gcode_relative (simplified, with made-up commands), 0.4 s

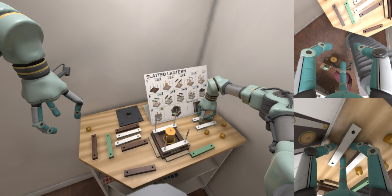R 502 -560 20, 0 0 -100, -100 2 0, 44, tips 0 -30 146, 26 15 147, -26 15 146. L 451 108 316, 0 0 -100, 0 -100 0, 63, tips 0 40 147, 35 -20 147, -34 -20 147. Base. Camera 107 -34 603, 74 -29 -61, -36 -93 0

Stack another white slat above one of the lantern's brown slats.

T1 G91 G1 X0.7 Y-0.3 Z-2.9 A0.0 B0.0 C0.0 S39.4
T1 M100 (thumb) 0.0 4.1 -0.5
T1 M100 (index) -3.7 -2.0 -0.1
T1 M100 (middle) 2.4 -1.9 0.1
T2 G91 G1 X0.0 Y0.0 Z0.0 A0.0 B0.0 C0.0 S63.7
